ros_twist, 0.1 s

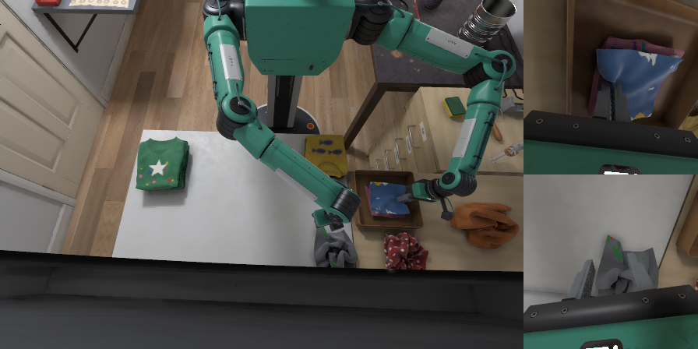R 690 116 111, 0 -1 -100, -29 96 0, 47. L 585 432 35, -1 -35 -94, -1 -94 35, 3. Base. Camera 865 -86 970, -37 -2 -93, -2 100 -1

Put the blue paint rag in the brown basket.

right_twist: {linear: {x: 0.000, y: 0.000, z: 0.000}, angular: {x: 0.00, y: 0.00, z: 0.00}}
right_gripper: {position: 0.047}
left_twist: {linear: {x: -0.002, y: -0.004, z: 0.008}, angular: {x: 0.00, y: 0.00, z: 0.00}}
left_gripper: {position: 0.018}
cmd_vel: {linear: {x: 0.000, y: 0.000}, angular: {z: 0.00}}
